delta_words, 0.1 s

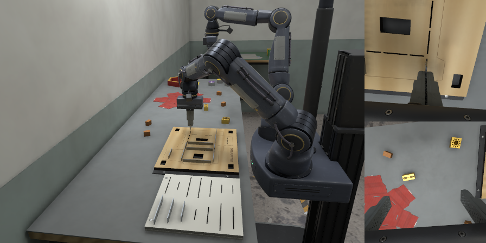R 145 236 1424, 0 100 0, -17 0 -99, 110. L 24 466 1145, 1 100 -1, -99 1 16, 1. Base. Camera 512, -1 37 93, 100 3 0

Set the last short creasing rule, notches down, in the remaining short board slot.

R right 0 tipaway 0 L down 13 away 3 tipaway 0 close 1 B500500500
